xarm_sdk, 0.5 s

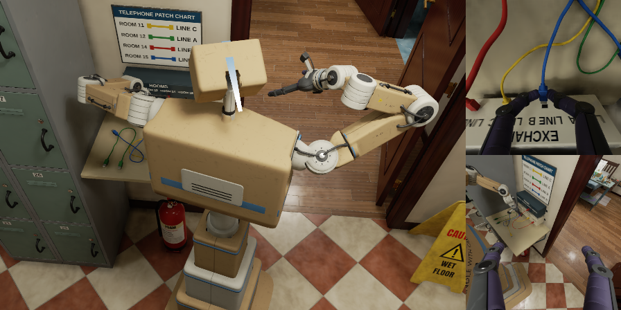R 249 -125 587, 48 64 -60, 84 -53 12, 126, tips 0 -74 146, 0 74 147. L 401 495 78, 36 9 -93, -24 97 0, 8, tips 0 12 145, 0 -12 146. Base. Camera -798 -248 1383, 64 18 -74, 32 -95 4
right.set_servo_cartesian([249.0, -124.8, 586.9, 169.2, -52.0, 66.5])
right.set_gripper_position(850)
right.move_thumb(0.0, -74.4, 146.1)
right.move_index(0.0, 73.6, 146.7)
left.set_servo_cartesian([400.9, 494.9, 78.5, -179.7, 21.9, -165.9])
left.set_gripper_position(56)
left.move_thumb(0.0, 12.4, 144.9)
left.move_index(0.0, -12.5, 146.0)
base.move(0.0, 0.0, 0.0)

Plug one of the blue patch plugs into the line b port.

right.set_servo_cartesian([248.0, -124.6, 587.0, 169.2, -52.1, 66.5])
left.set_servo_cartesian([409.4, 498.3, 66.6, -179.8, 22.2, -165.7])
left.set_gripper_position(0)
left.move_thumb(0.0, -0.7, 139.2)
left.move_index(0.0, 9.0, 135.9)
